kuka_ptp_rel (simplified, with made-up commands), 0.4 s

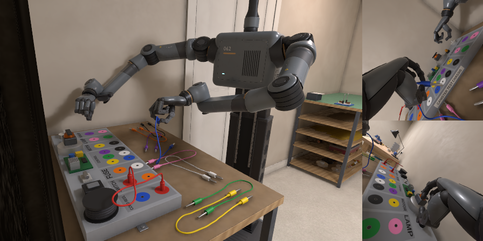R joints 40 82 -83 63 22 52 57, 597 -474 133, 37 34 -86, 66 56 50, 9, tips 17 28 108, 26 64 109, 6 44 75, -13 40 67. L joints 61 19 -95 106 -16 -76 83, 468 -183 159, 57 -7 -82, -66 55 -51, 0, tips 15 -34 108, 25 -55 109, 6 -45 63, -14 -43 56. Torso joints 751. Base. Camera 1086 384 408, -78 -56 -28, -60 80 4

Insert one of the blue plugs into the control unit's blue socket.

L: PTP_REL {A1 5.96, A2 0.01, A3 -3.83, A4 -9.66, A5 -7.11, A6 9.09, A7 -1.83}
L: GRIP(0.0)
L: SET_index({index_x 0.0, index_y 0.4, index_z 0.0})
